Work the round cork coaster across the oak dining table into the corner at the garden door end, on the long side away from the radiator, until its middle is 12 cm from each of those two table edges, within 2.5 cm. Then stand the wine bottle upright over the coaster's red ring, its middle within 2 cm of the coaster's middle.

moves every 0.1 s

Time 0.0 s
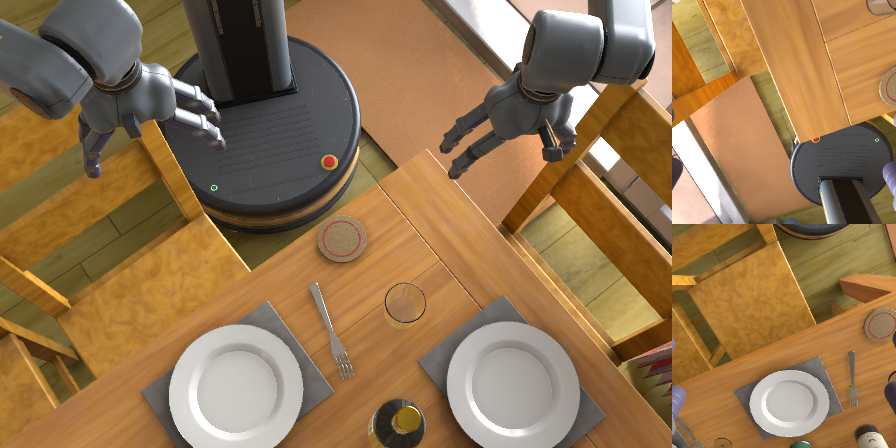C571 R439724355500600500597500524152t522413676i522587676m478587676r478413676e345677401 L568745364500600500403500476151t522588676i522412676m478412676r478588676e592695466

Lt500499500i500501500m500501500r500499500
L498502500t500491500i500509500m500509500r500491500
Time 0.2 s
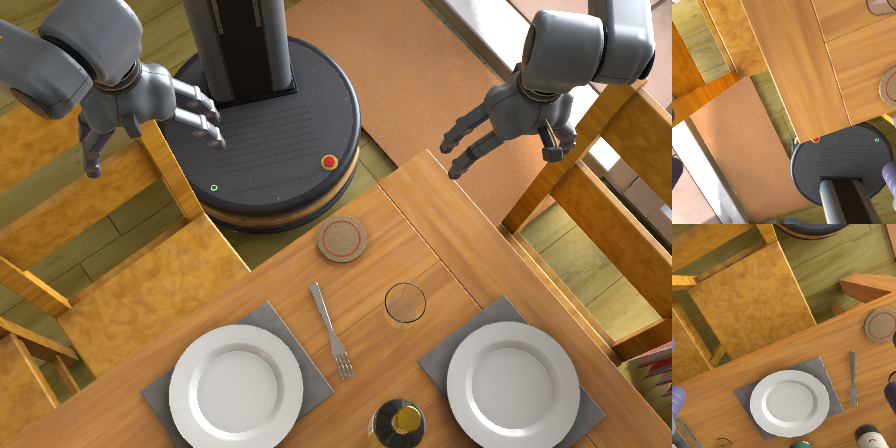C571 R439724355500600500597500524152t522413676i522587676m478587676r478413676e345677401 L568745364500600500403500476151t522587676i522413676m478413676r478587676e592695466

L494505499499500500500t500488500i500512500m500512500r500488500
L489511497497500499500t500489500i500511500m500511500r500489500
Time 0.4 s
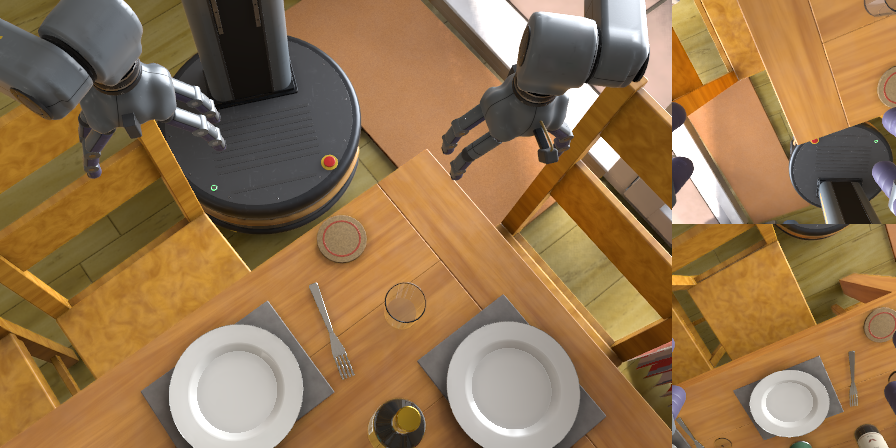C571 R439724355500600500597500524152t522413676i522587676m478587676r478413676e345677401 L566747363500600499403500476136t522577676i522423676m478423676r478577676e592696466

L483517495495500499500t500492500i500511500m500511500r500489500
L476524493494500499500t500495500i500511500m500511500r500489500
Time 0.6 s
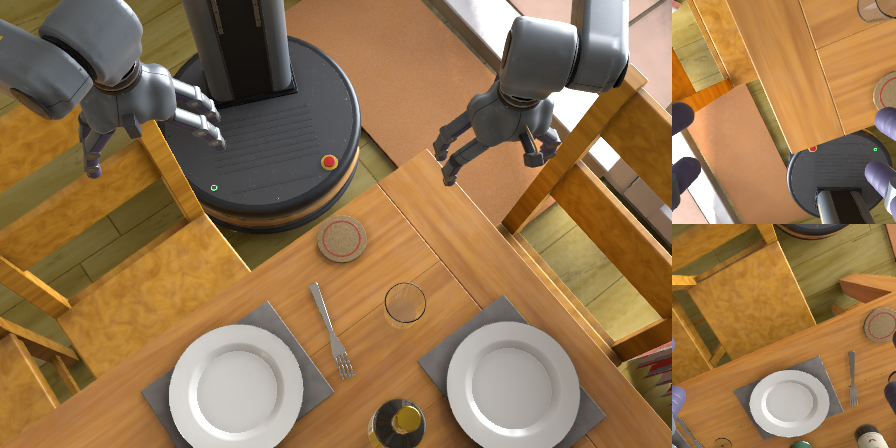C571 R439724355500600500597500524152t522413676i522587676m478587676r478413676e345677400 L562752362501600495403500476125t522573676i522428676m478428676r478572676e592697466

L470530492493500498500t500495500i500511500m500511500r500489500
L466534491492500498500t500494500i500511500m500511500r500489500
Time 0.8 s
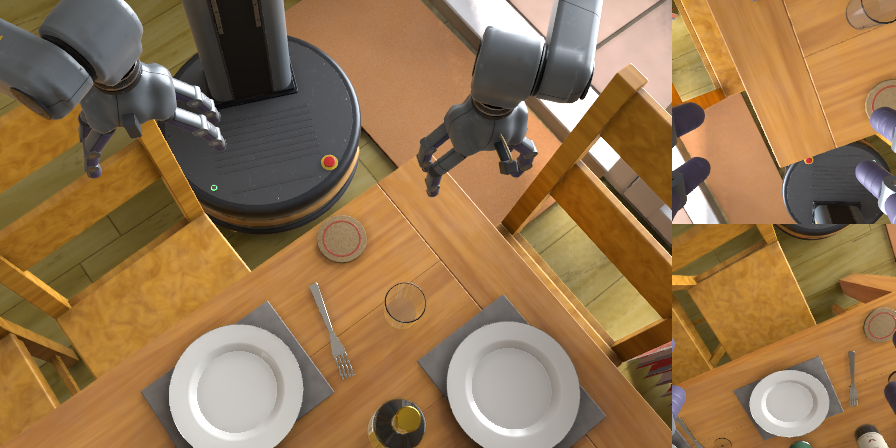C571 R439724355500600500597500524152t522413676i522587676m478587676r478413676e345677401 L555759360503599490403501476115t522570676i522435676m478435676r478565676e592698465

L464536490491500498500t500493500i500511500m500511500r500489500e499502494
L463537490490500498500t500492500i500511500m500511500r500489500e498500492
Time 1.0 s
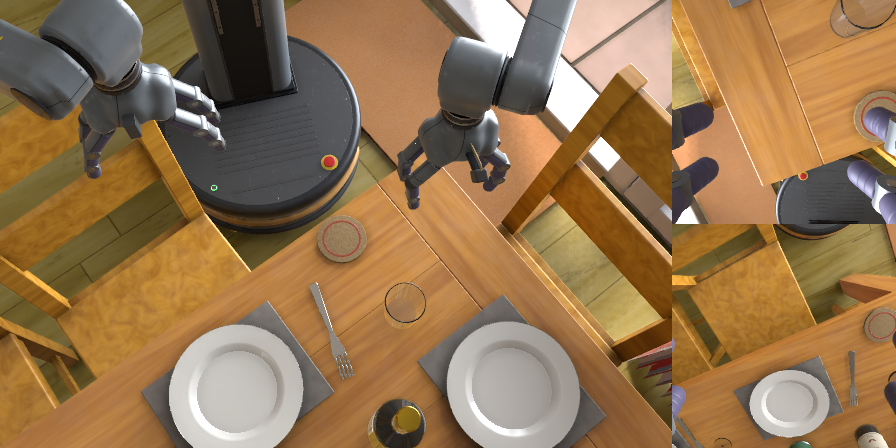C571 R439724355500600500597500524152t522413676i522587676m478587676r478413676e345677400 L547767357505598483403501476104t522565676i522442676m478442676r478558676e592698463

L463536490490500498500t500492500i500511500m500511500r500489500
L463536490491500499500t500491500i500512500m500512500r500488500
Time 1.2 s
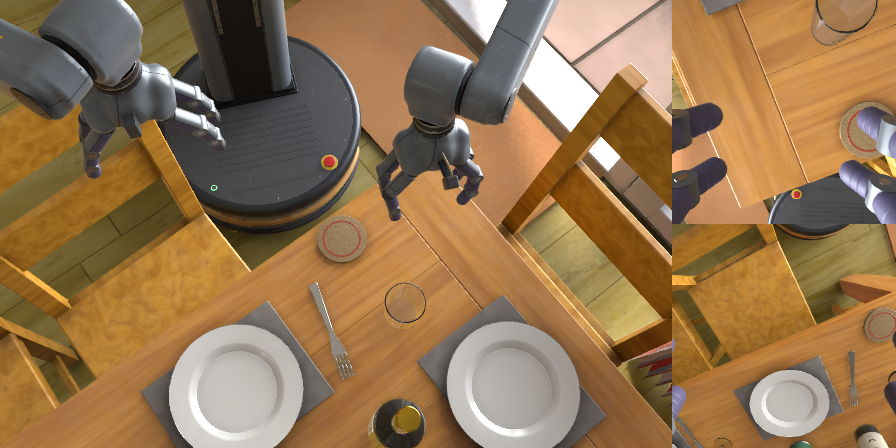C571 R439724355500600500597500524152t522413676i522587676m478587676r478413676e345677400 L539775355507597476403501476092t522560676i522448676m478448676r478552676e591698460

L463537490491501499500t500491500i500512500m500512500r500488500
L463538490490501498500t500491500i500512500m500512500r500488500
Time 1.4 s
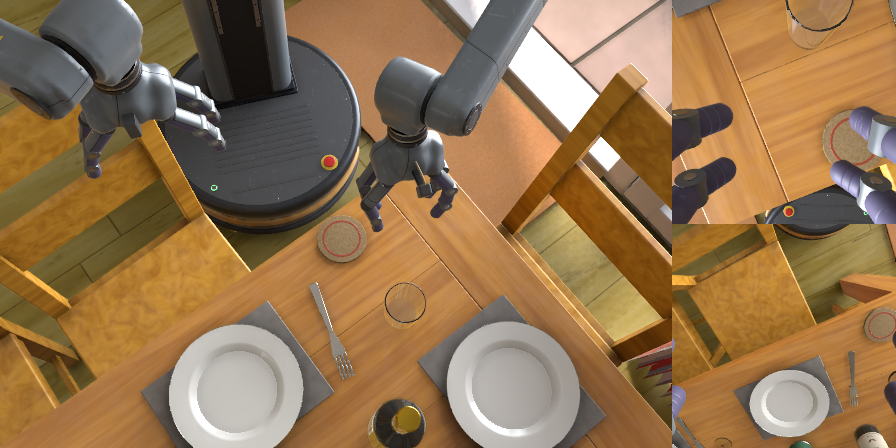C571 R439724355500600500597500524152t522413676i522587676m478587676r478413676e345677400 L530783352508595470403500476079t522554676i522456676m478456676r478544676e589699455

L463537490490500498500t500491500i500512500m500512500r500488500e488498472
L464536490491500498500t500489500i500512500m500512500r500488500e485498469
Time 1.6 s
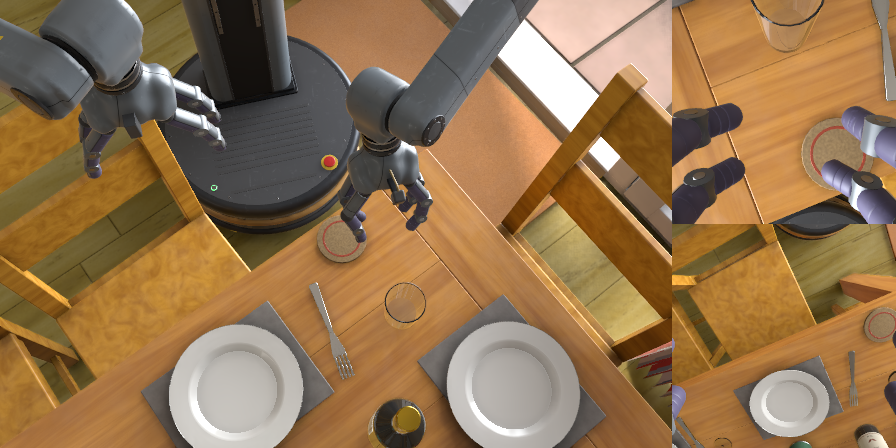C571 R439724355500600500597500524152t522413676i522587676m478587676r478413676e345677400 L522791350509593463403500476067t522548676i522463676m478463676r478537676e587699449

L465535491491500498500t500488500i500511500m500511500r500489500e483502467
L469532492492500499500t500488500i500506500m500506500r500494500e483504470
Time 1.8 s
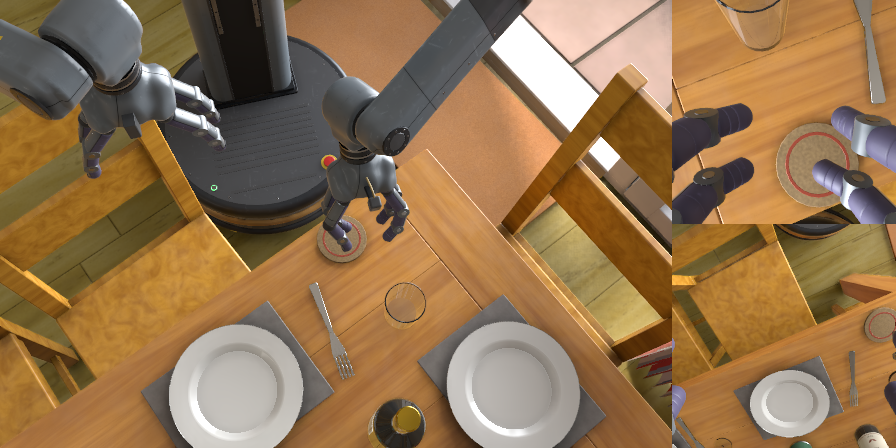C571 R439724355500600500597500524152t522413676i522587676m478587676r478413676e345677400 L515799348511590458403500476052t522540676i522469676m478469676r478531676e583699442

L475526492493500499500t500488500i500504500m500504500r500496500e484503474
L483519495495501499500t500498499i500503499m500503499r500497499
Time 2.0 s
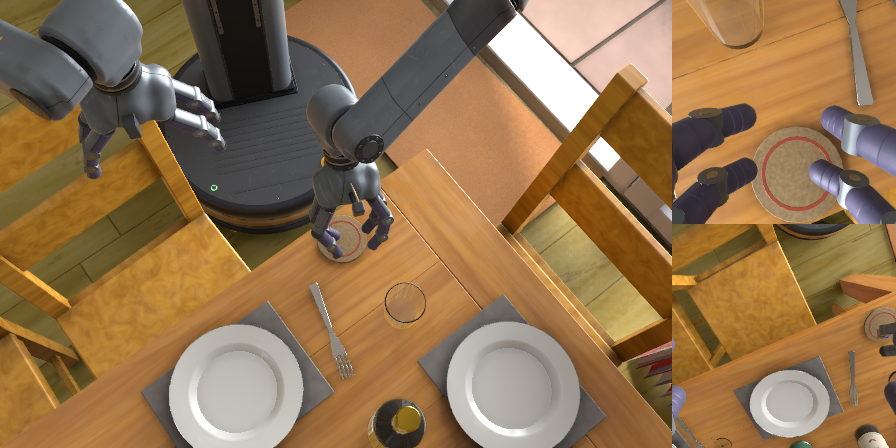C571 R439724355500600500597500524152t522413676i522587676m478587676r478413676e345677400 L510804346511588454403500476043t522533676i522471676m478471676r478529676e579700435

L488511497496501499500t500491497i500516495m500516495r500484495
L494505498t500495500i500501500m500501500r500499500
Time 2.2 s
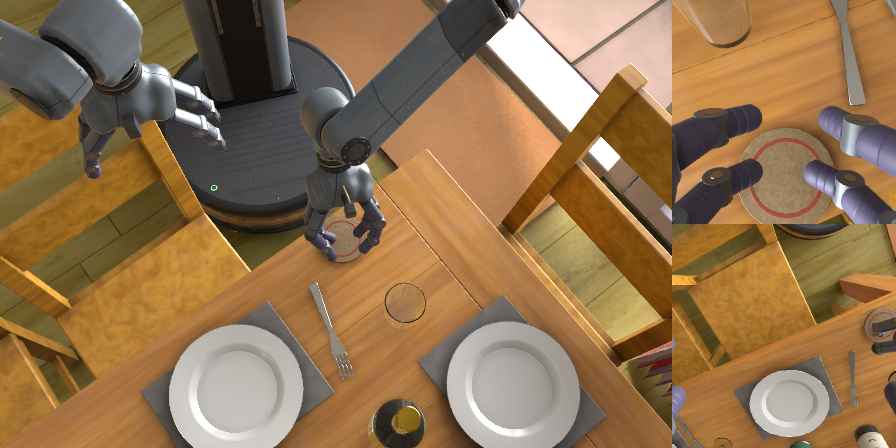C571 R439724355500600500597500524152t522413676i522587676m478587676r478413676e345677400 L508806345512587452403500477033t522531675i522479674m478479674r478521674e577700432

L498502500t500489498i500512497m500512497r500488497
Lt500480494i500523491m500523491r500477491
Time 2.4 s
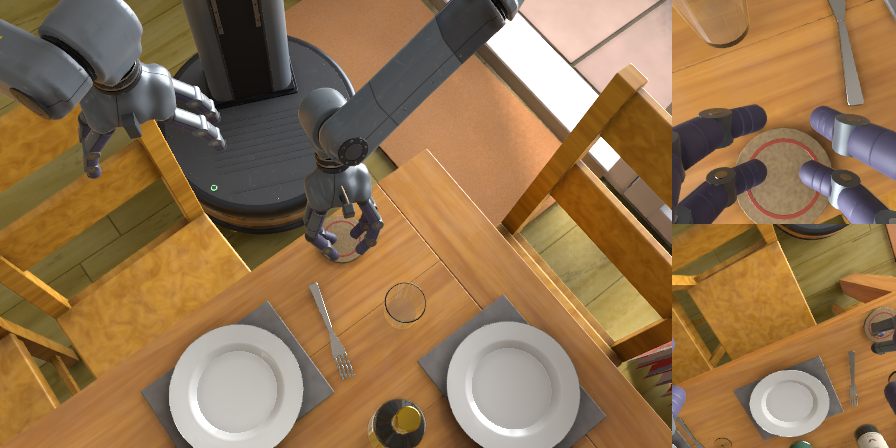C571 R439724355500600500597500524152t522413676i522587676m478587676r478413676e345677400 L507806345512587451403500477025t522525674i522481674m478481674r478519674e577701432

L500500500t500501501i500494502m500494502r500506502
Li500486504m500486504r500514504
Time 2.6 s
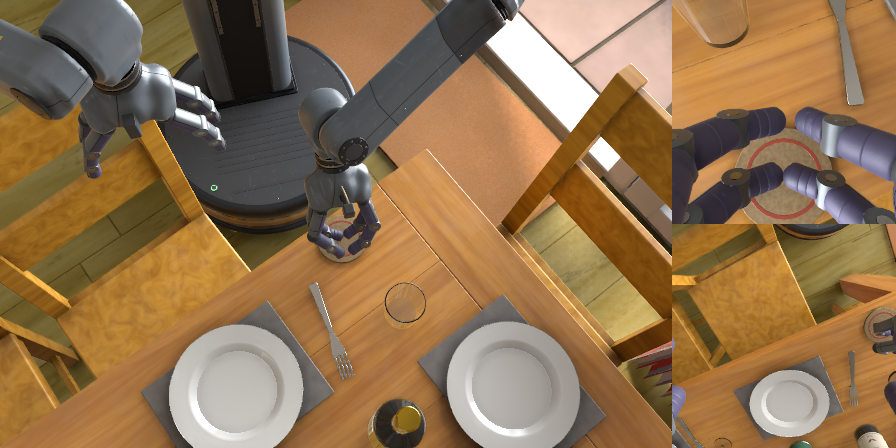C571 R439724355500600500597500524152t522413676i522587676m478587676r478413676e345677401 L507806345512587451403500477015t522520674i522486672m478486673r478514673e577701432

hold
hold
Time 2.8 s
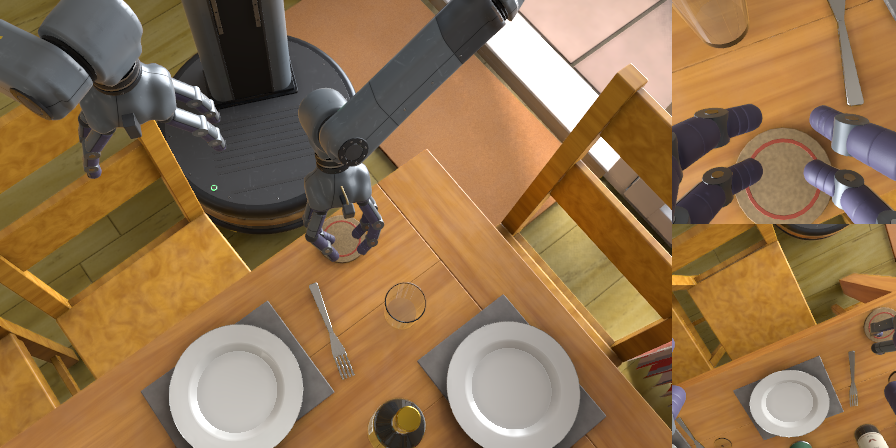C571 R439724355500600500597500524152t522413676i522587676m478587676r478413676e345677401 L507806345512587451403500477035t522527676i522474676m478474676r478526676e577701432

L500501501
L500502501
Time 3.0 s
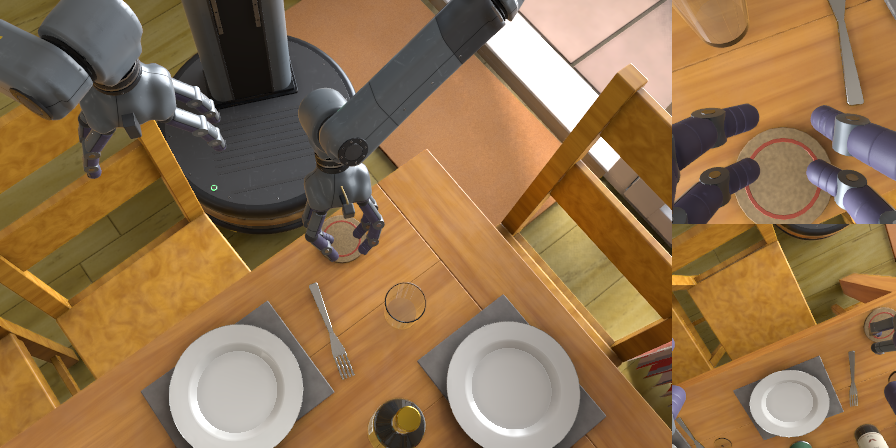C571 R439724355500600500597500524152t522413676i522587676m478587676r478413676e345677401 L507807345512587451403500477036t522528676i522473676m478473676r478527676e577701432

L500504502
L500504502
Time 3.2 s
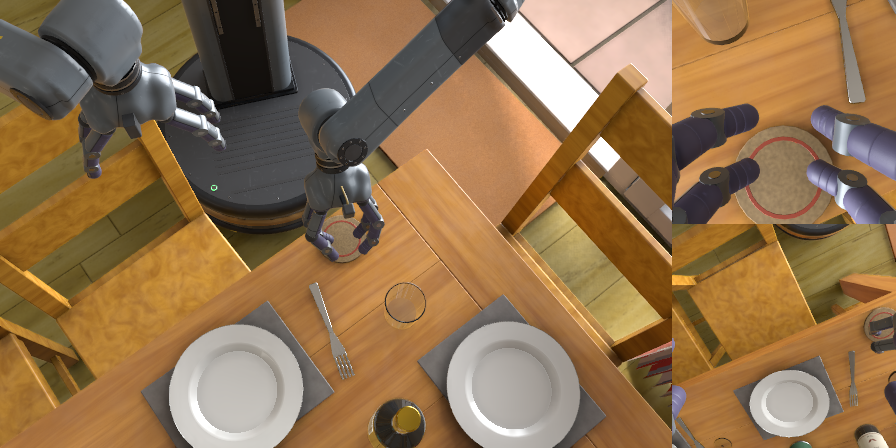C571 R439724355500600500597500524152t522413676i522587676m478587676r478413676e345677401 L507808346512587451403500477036t522528676i522472676m478472676r478528676e577701432

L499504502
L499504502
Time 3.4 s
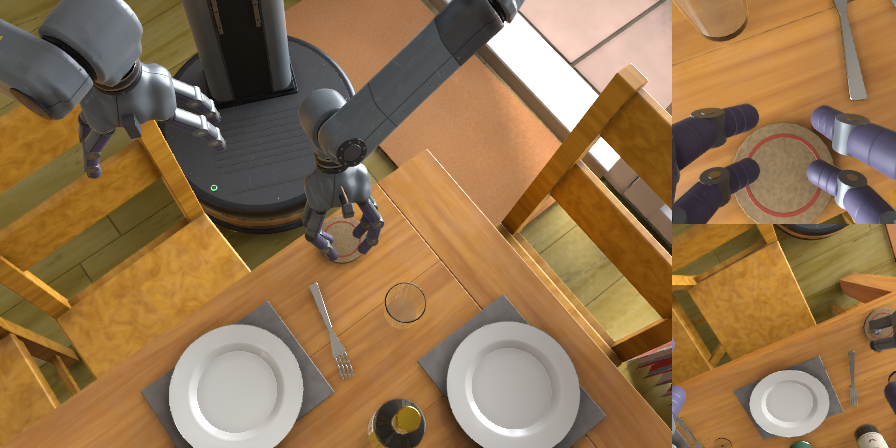C571 R439724355500600500597500524152t522413676i522587676m478587676r478413676e345677400 L507809346512587451403500477036t522528676i522472676m478472676r478528676e576701431

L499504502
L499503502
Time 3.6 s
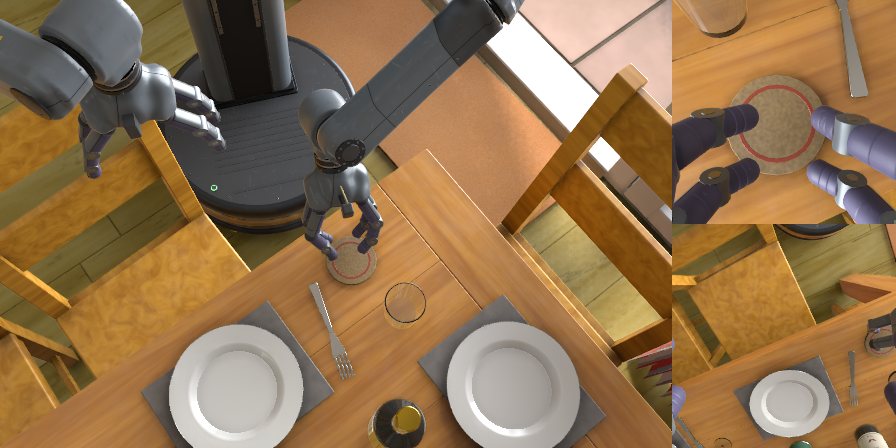C571 R439724355500600500597500524152t522413676i522587676m478587676r478413676e345677400 L507810346512587451403500477036t522528676i522472676m478472676r478528676e576702431

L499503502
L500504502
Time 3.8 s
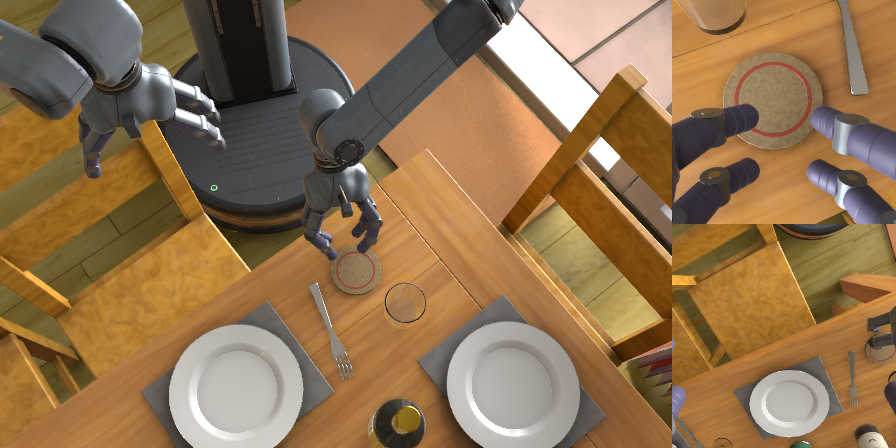C571 R439724355500600500597500524152t522413676i522587676m478587676r478413676e345677400 L507810347512587451403500477036t522528676i522472676m478472676r478528676e576702431

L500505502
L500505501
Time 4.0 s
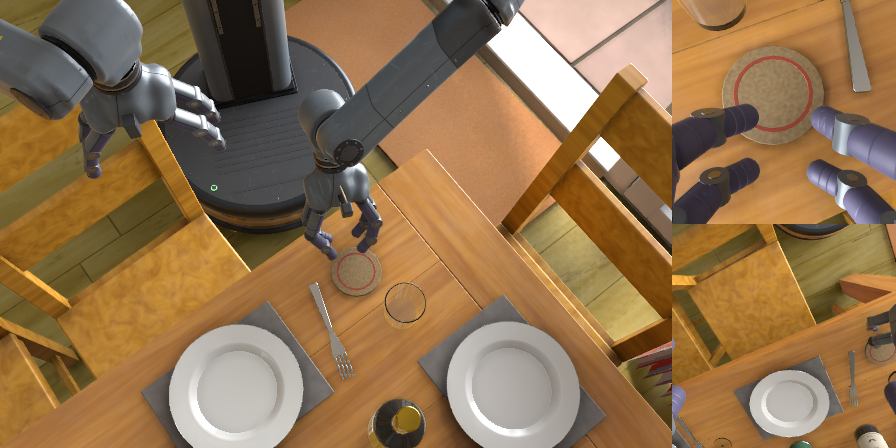C571 R439724355500600500597500524152t522413676i522587676m478587676r478413676e345677400 L507811347512587451403500477036t522528676i522472676m478472676r478528676e576703431

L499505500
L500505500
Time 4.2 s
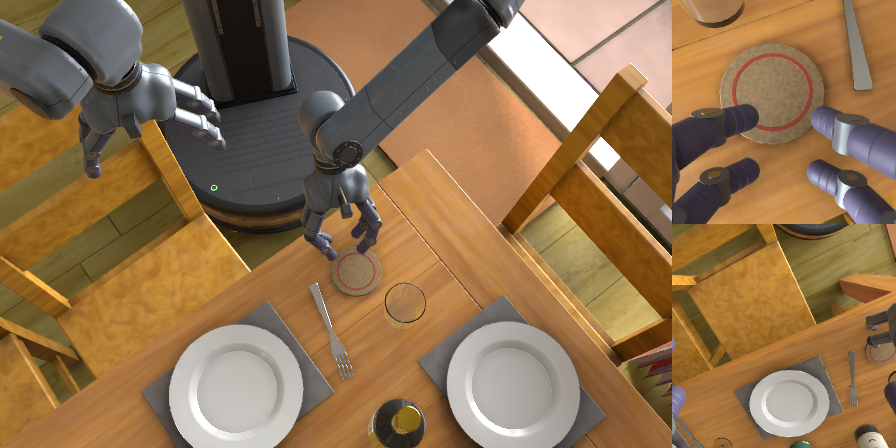C571 R439724355500600500597500524152t522413676i522587676m478587676r478413676e345677400 L507813347512587451403500477036t522528676i522472676m478472676r478528676e576703430

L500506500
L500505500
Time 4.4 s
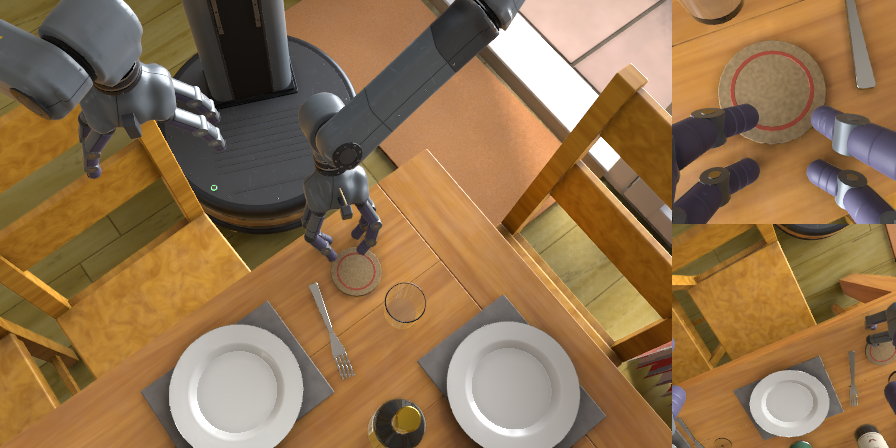C571 R439724355500600500597500524152t522413676i522587676m478587676r478413676e345677400 L507814347512587451403500477036t522528676i522472676m478472676r478527676e576704430

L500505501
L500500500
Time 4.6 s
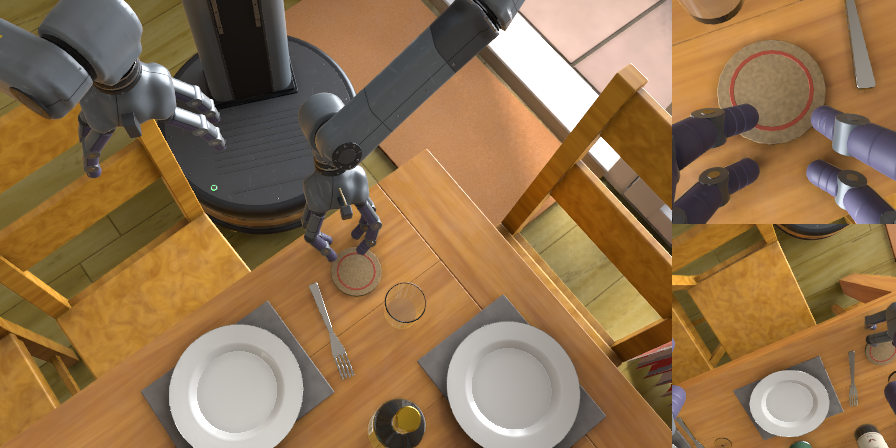C571 R439724355500600500597500524152t522413676i522587676m478587676r478413676e345677400 L507814347512586451403500477036t522528676i522472676m478472676r478527676e576704430

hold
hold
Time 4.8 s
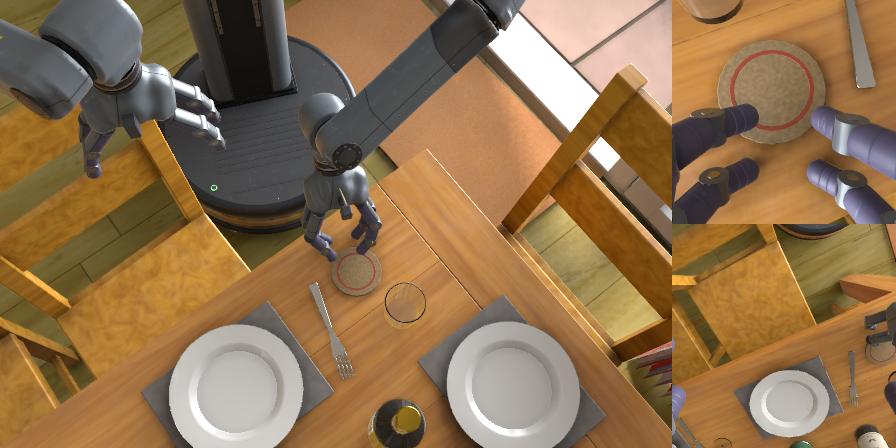C571 R439724355500600500597500524152t522413676i522587676m478587676r478413676e345677401 L507814347512587451403500477036t522528676i522472676m478472676r478528676e576704430

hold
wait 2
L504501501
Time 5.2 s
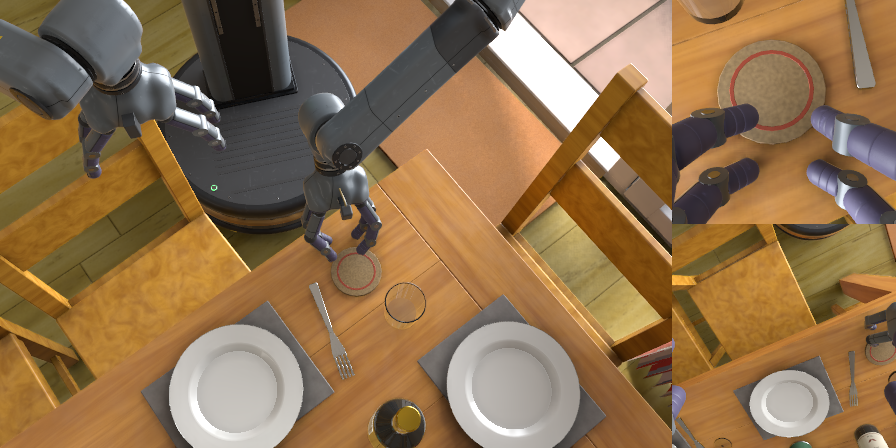C571 R439724355500600500597500524152t522413676i522587676m478587676r478413676e345677400 L507814347512587451403500477036t522528676i522472676m478472676r478528676e576704430

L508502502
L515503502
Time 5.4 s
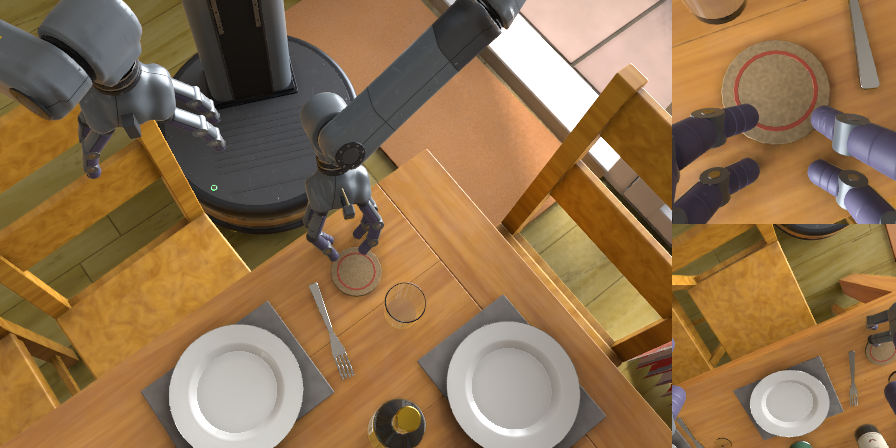C571 R439724355500600500597500524152t522413676i522587676m478587676r478413676e345677400 L508814347512587451403500477036t522528676i522472676m478473676r478529676e577704431

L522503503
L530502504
